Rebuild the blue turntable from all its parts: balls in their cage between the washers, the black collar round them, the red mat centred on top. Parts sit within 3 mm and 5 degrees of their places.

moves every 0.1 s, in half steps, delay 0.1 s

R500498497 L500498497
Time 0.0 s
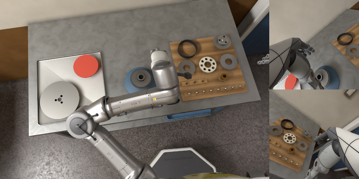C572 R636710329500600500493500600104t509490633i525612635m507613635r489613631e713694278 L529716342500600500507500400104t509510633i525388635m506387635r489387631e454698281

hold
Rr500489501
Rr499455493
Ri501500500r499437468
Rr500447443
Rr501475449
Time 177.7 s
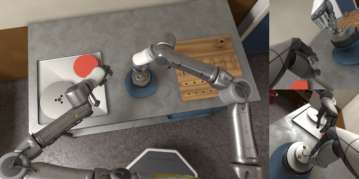C572 R507752355500600500401500485002t516537634i518562636m507548568r489546560e603711312 L466757347518594529450534420022t515468634i525430636m506431636r489430631e395702241

Rt499495500i499505500m500500501
R503496497t499492500i499509500m500500502r500498505
R503490497t498490500i499512500m500499507r500499506
R501482496t498489500i499512500m500499505r500499506
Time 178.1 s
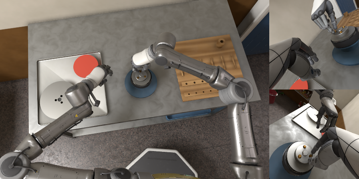C572 R508752355500600500401500485011t515531634i517568635m507548569r489545563e603711312 L466757347518594529450534420022t515468634i525430636m506431636r489430631e395702241

R500468497t498489500i499511500m500497505r500499506
R501460498t498489500i500511500m500498504
R503460497t498489500i500511500m499500506r500499503
R503466497t498489500i500511500
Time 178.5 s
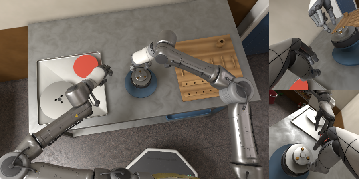C572 R507746355500600500401500485030t513518634i516583635m507545577r489544570e602708311 L466757347518594529450534420022t515468634i525430636m506431636r489430631e395702241

R503478497t498489500i500511500r500500501
R503490497t498489500i500511500
Rt498489500i500511500
Rt498489499i500511500
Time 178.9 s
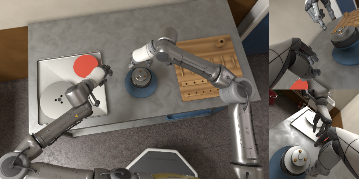C572 R508742354500600500401500485052t511504634i516597636m506547580r489544571e602706311 L466757347518594529450534420022t515468634i525430636m506431636r489430631e395702241

Rt498489499i500510499
Rt499491499i501509499
Ri500506499
hold
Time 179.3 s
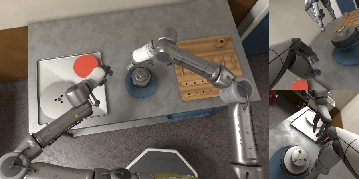C572 R508742354500600500401500485073t509490633i516611635m506547580r489544571e602706311 L466757347518594529450534420022t515468634i525430636m506431636r489430631e395702241

hold
Lt500502501i500497501m500501499
Lt498511502i499486503m499510491r500506497
Lt496523502i496473502m499520473r500523481
Lt495530500i496466499m500520457r500528460
